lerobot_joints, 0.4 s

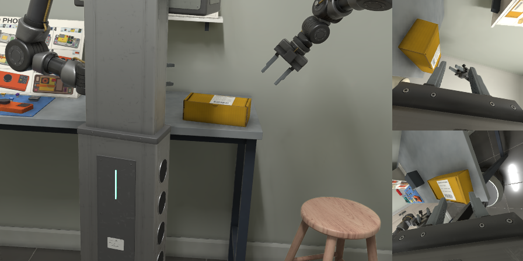R joints 57 64 -80 103 -54 15 -53, 426 -308 165, -3 61 -79, -5 -79 -61, 50. L joints 5 28 -102 114 63 0 -85, 282 8 164, 79 -61 -4, 5 0 100, 50. Torso joints 884. Base. Camera -1236 -452 495, 92 22 -31, 25 -97 5
{"right_j1.pos": 57.3, "right_j2.pos": 64.4, "right_j3.pos": -79.8, "right_j4.pos": 103.0, "right_j5.pos": -53.8, "right_j6.pos": 14.9, "right_j7.pos": -53.3, "right_grip.pos": 45, "left_j1.pos": 5.5, "left_j2.pos": 27.6, "left_j3.pos": -101.7, "left_j4.pos": 114.2, "left_j5.pos": 62.5, "left_j6.pos": -0.4, "left_j7.pos": -84.8, "left_grip.pos": 46, "t1.pos": 884.4, "forward.pos": 0.0, "left.pos": 0.0, "turn_left.pos": 0.0}

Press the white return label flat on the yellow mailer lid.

{"done": true}
